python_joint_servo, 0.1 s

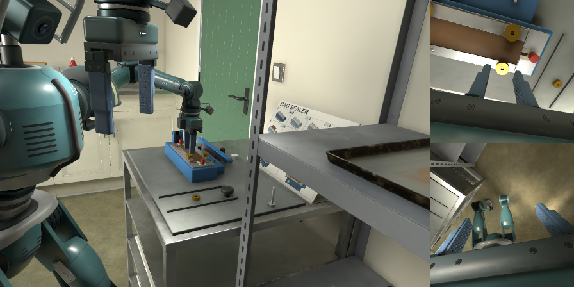R joints 152 36 -120 97 -42 96 -129, 379 -173 383, 0 0 -100, 0 -100 0, 110. L joints 46 104 -50 124 -84 83 62, 295 434 121, -1 1 -100, 63 -78 -1, 40. Torso joints 361. Base. Camera 577 -549 481, -18 93 -31, 98 21 5
right.servo_j([2.651, 0.621, -2.097, 1.700, -0.733, 1.683, -2.250])
right.gripper.move(0.110)
left.servo_j([0.802, 1.813, -0.864, 2.169, -1.460, 1.447, 1.087])
left.gripper.move(0.040)
torso.move(0.361)
base.move(0.000, 0.000, 0.000)

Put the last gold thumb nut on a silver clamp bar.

right.servo_j([2.650, 0.620, -2.097, 1.699, -0.733, 1.683, -2.251])
left.servo_j([0.807, 1.775, -0.820, 2.175, -1.457, 1.499, 1.188])
